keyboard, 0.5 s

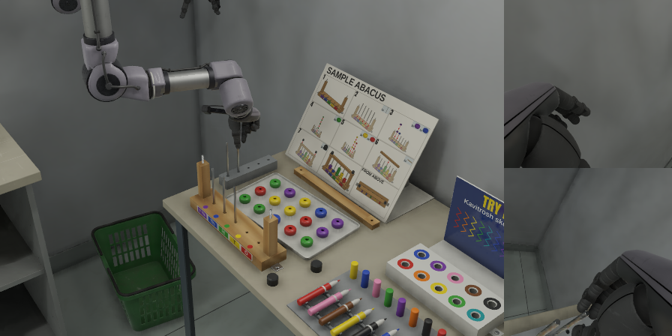R -40 939 1546, 0 100 2, 16 -2 99, 14, tips 15 32 124, 22 61 125, 5 62 125, -11 40 66, -27 37 59. L -174 758 2058, 0 100 0, -93 0 -36, 96, tips 15 12 123, 26 -105 124, 5 -106 125, -16 -106 122, -40 -102 103. Base. Camera 1073, 0 55 83, 100 0 0

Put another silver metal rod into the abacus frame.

R> f45 s1 x1 thumb 0 2 0 index 0 -1 0 middle 0 -2 0 ring 0 0 1
